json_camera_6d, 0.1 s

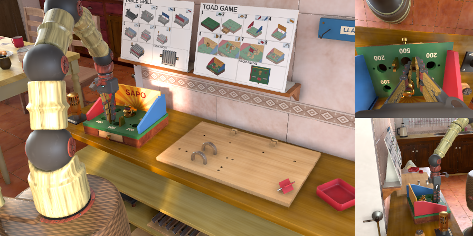R -295 -12 1659, 5 89 46, -86 -20 47, 8. Base. Camera 829, -6 -89 -46
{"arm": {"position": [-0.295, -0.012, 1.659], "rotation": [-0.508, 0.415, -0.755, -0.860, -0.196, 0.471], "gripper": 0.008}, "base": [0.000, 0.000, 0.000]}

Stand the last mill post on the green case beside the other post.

{"arm": {"position": [-0.295, 0.002, 1.664], "rotation": [-0.507, 0.416, -0.755, -0.860, -0.195, 0.471], "gripper": 0.000}, "base": [0.000, 0.000, 0.000]}
